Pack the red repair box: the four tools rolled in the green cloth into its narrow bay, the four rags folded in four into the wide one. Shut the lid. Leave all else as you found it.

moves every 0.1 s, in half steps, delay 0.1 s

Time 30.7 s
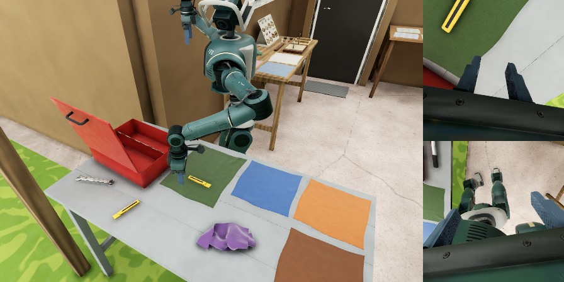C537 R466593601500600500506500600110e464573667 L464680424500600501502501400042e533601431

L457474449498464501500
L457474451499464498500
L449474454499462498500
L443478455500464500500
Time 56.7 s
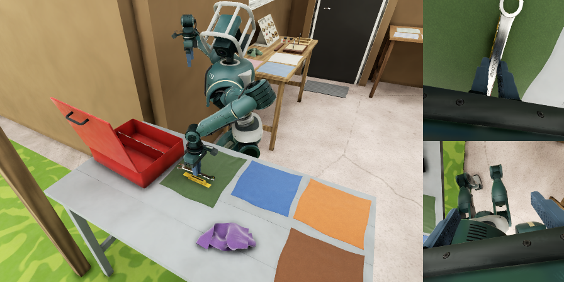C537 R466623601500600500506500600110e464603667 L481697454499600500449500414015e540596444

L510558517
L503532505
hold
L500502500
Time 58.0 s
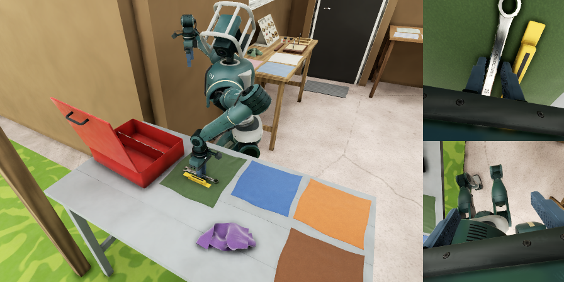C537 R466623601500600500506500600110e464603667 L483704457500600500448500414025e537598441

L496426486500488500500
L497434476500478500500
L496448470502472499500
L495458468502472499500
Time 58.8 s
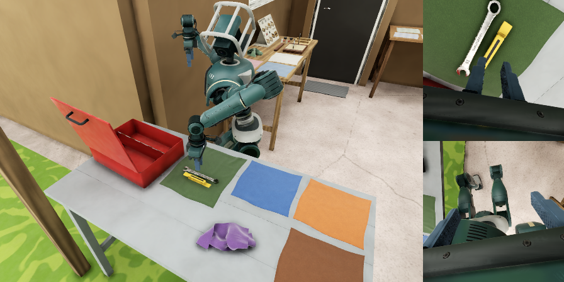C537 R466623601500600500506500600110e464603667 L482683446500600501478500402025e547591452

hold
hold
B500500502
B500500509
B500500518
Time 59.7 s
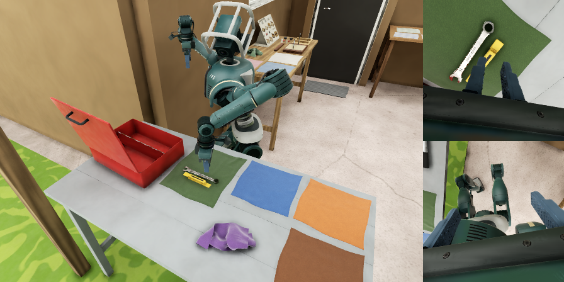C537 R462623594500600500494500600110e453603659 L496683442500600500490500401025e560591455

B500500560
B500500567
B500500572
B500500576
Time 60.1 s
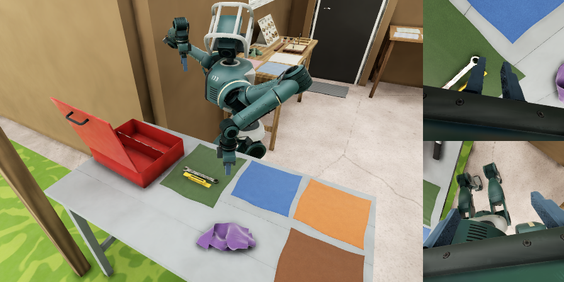C537 R457623580500600500475500597110e435603643 L520683438499600500509500400025e580591463

B500500579
B500500581
B500500583
B500500583
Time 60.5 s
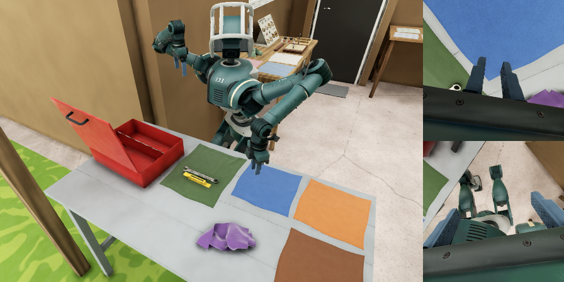C537 R455623563500600500452500588110e419603618 L550683440499600500533500406025e603591479

B500500580
B500500578
B500500574
B500500570
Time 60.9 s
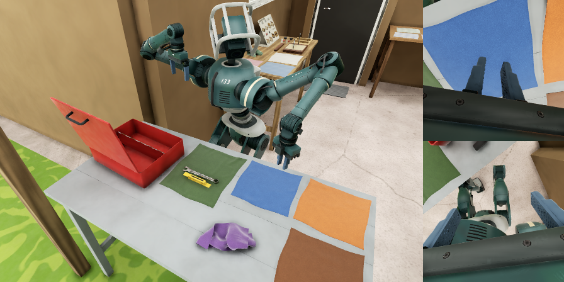C537 R457623546500600500433500574110e409603591 L578683448499600500554500416025e620591498

B500500564
B500500557
B500500551
B500500542
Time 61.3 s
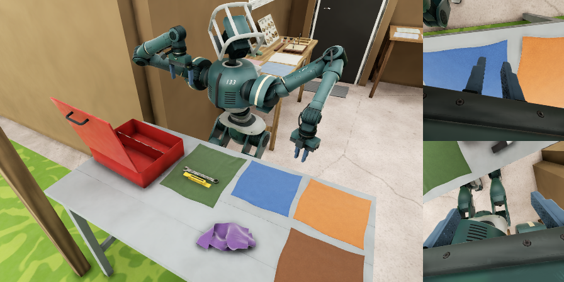C537 R461623534500600500421500562110e406603570 L597683459499600500568500427025e630591516

B500500533
B500500524
B500500514
B500501506
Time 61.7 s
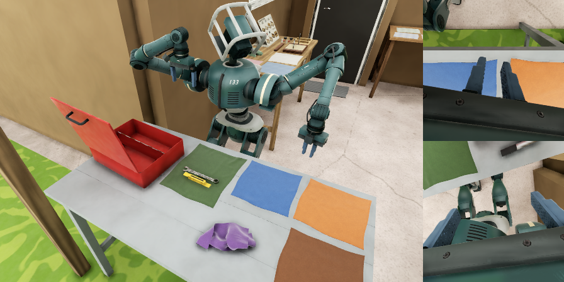C537 R463623529500600500417500555110e405603560 L605683465499600500574500432025e633591524

B500505501
B499513499
B499522499
B498528500
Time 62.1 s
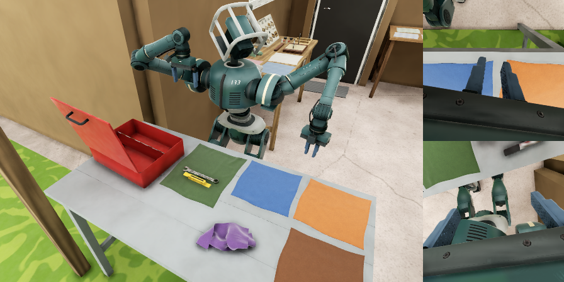C537 R467623526500600500417500555110e410603558 L609683462500600500574500432025e637591521

B498529501
B498527500
B499522500
B500514500
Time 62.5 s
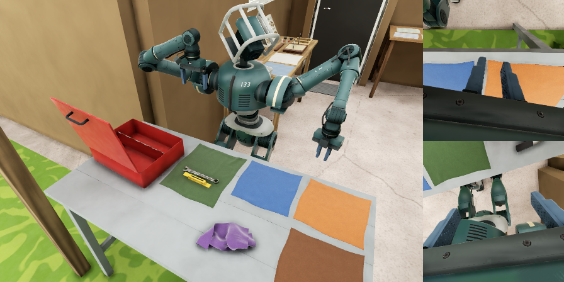C537 R478623520500600500417500555110e420603552 L620683456499600500574500432025e648591516

hold
hold
hold
hold
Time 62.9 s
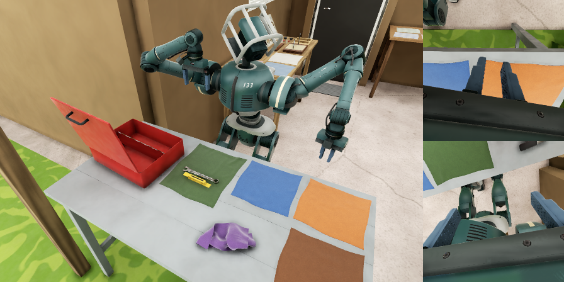C537 R479623520500600500417500555110e421603551 L620683456500600500574500432025e649591515

hold
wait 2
E498501
E483503
E455508
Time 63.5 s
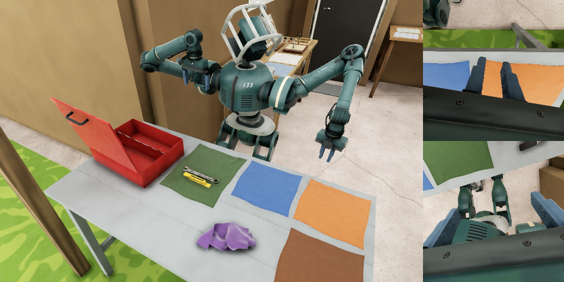C537 R479623520500600500417500555110e421603551 L621683456499600500574500432025e649591515

E422513
E390519
E366523
E352526
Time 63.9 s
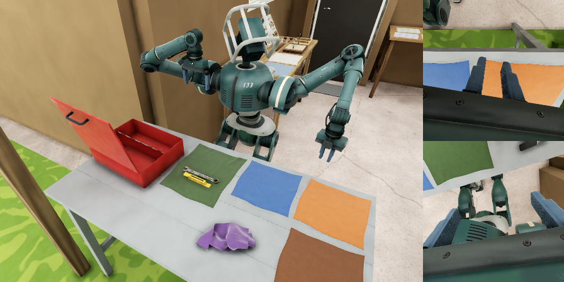C537 R479623520500600500417500555110e421603551 L621683456499600500574500432025e649591515

E350526
E360524
E381520
E411515
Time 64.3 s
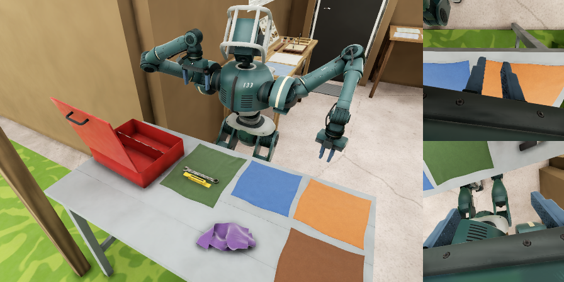C537 R479623520500600500417500555110e421603551 L621683456499600500574500432025e649591515

E447509
hold
hold
hold
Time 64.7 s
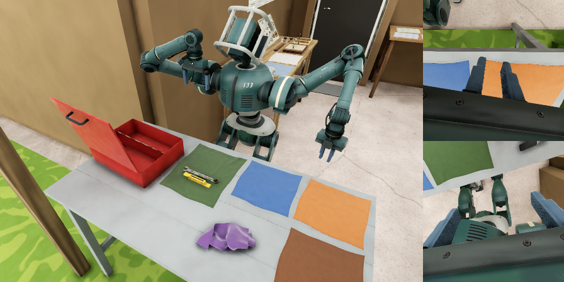C537 R479623520500600500417500555110e421603551 L621683456499600500574500432025e649591515

hold
hold
hold
R487514501500530500496e494488539
R472530501500560500493e490476577
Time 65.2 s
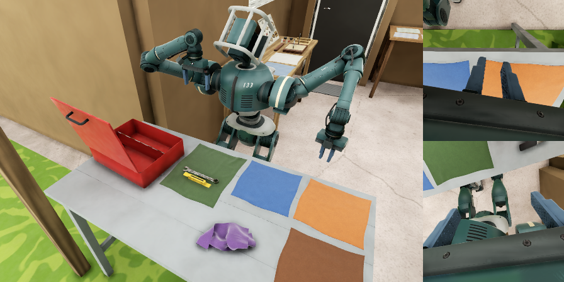C537 R478625520500600500421500562106e420602554 L621683456499600500574500432025e649591515

R464534502500572500500e493476586
R466534500500574500497e494490566
R467534499500572500500e491506548
R466534500498572501496
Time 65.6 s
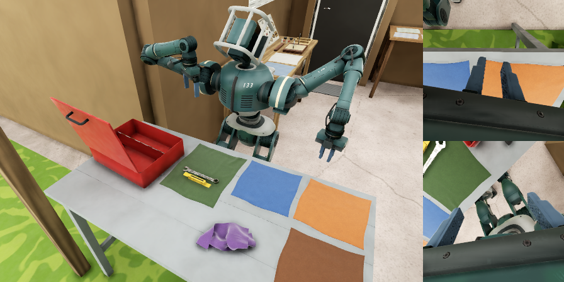C537 R471632520500600501464500593100e419600568 L621683456499600500574500432025e649591515

R467534502498572501500
R467534502500572500497
R467536502500572500500
R469536503500572500496e493516532
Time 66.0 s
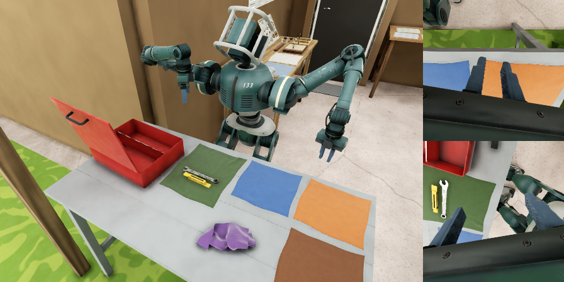C537 R464640520500600500517500599093e417604575 L621683456499600500574500432025e649591515

R470534505500572500500e495514534
R470532505500572500497e495516531
R470536505498572501500e495520531
R471536506498572501496e497520530
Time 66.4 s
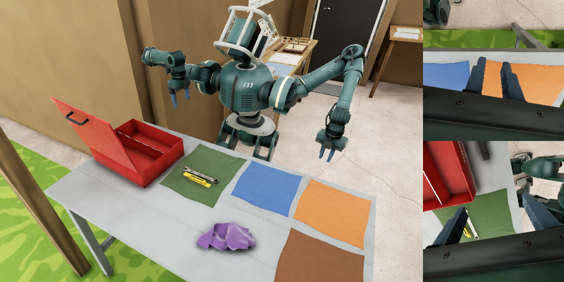C537 R457647522500600500565500576086e416608582 L621683456499600500574500432025e649591515

R473534508500572500500e497518530
R471534509500572500497
R472536511500572500500
R475536511500572500496
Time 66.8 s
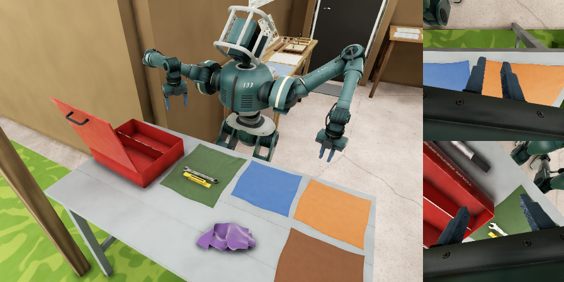C537 R451655524500600500595500531079e415613588 L621683456499600500574500432025e649591515

R475534511500572500500
R474534512499572498497
R474536512499572498500
R475536514497572500496
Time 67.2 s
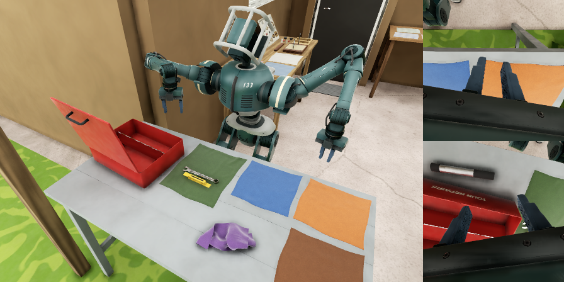C537 R446663526501600499597499478072e415619594 L621683456499600500574500432025e649591515

R476536513497572500500
R476536513496570498497
R475536514495572497500
R476534515495572497496
